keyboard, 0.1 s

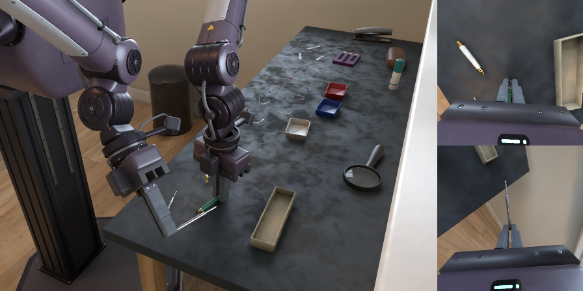R -77 449 433, 46 70 -55, 46 -72 -53, 5. L 8 553 633, 0 100 0, 73 0 -68, 8. Camera 569, 0 56 83, 100 -1 0

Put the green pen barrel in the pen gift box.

R> d2 w2 L> d2 r14 x2
